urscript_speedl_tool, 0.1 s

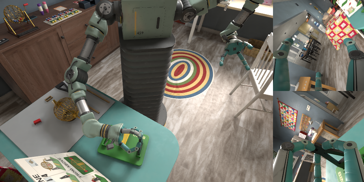R 33 646 301, 97 1 -23, 0 100 4, 23, tips 0 -18 129, 19 8 130, -19 8 131. L 532 490 659, -12 7 -99, -90 41 14, 142, tips 0 82 147, 71 -41 147, -71 -41 147. Base. Camera 1591, 1 74 67, 100 -1 0

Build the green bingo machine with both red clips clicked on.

speedl(in_tool([-0.001, 0.026, 0.001, 0.00, 0.00, 0.00]), a=5) # right
rq_move(241) # right
set_thumb([0.000, 0.000, 0.000]) # right
set_index([0.000, 0.000, 0.000]) # right
set_middle([0.000, 0.000, 0.000]) # right
speedl(in_tool([0.000, 0.000, 0.000, 0.00, 0.00, 0.00]), a=5) # left
rq_move(0) # left
set_thumb([0.000, 0.000, 0.000]) # left
set_index([0.000, 0.000, 0.000]) # left
set_middle([0.000, 0.000, 0.000]) # left
set_base([0.000, 0.000, 0.00])
